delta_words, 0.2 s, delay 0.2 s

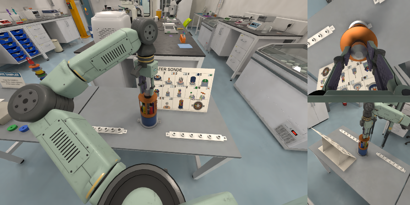R -31 317 401, 0 100 0, -84 0 54, 36. Base. Camera 582, 0 71 71, 100 0 0

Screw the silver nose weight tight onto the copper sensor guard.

R open 10 B500500500
